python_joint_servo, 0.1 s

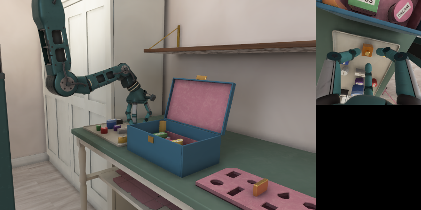R joints -10 0 106 -18 -70 -159, 436 19 80, -2 -7 -100, -98 21 1, 46, tips 0 -31 152, 27 16 152, -27 16 153. Torso joints 719. Base. Camera -109 -907 349, 57 80 -17, 82 -58 2
arm.servo_j([-0.172, 0.000, 1.851, -0.319, -1.229, -2.771])
arm.gripper.move(0.046)
arm.move_thumb(0.000, -0.031, 0.152)
arm.move_index(0.027, 0.016, 0.152)
arm.move_middle(-0.027, 0.016, 0.153)
torso.move(0.719)
base.move(0.000, 0.000, 0.000)

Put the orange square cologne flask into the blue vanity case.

arm.servo_j([-0.167, -0.004, 1.852, -0.314, -1.223, -2.772])
arm.move_index(0.026, 0.015, 0.152)
arm.move_middle(-0.027, 0.016, 0.152)
base.move(0.000, 0.000, 0.001)
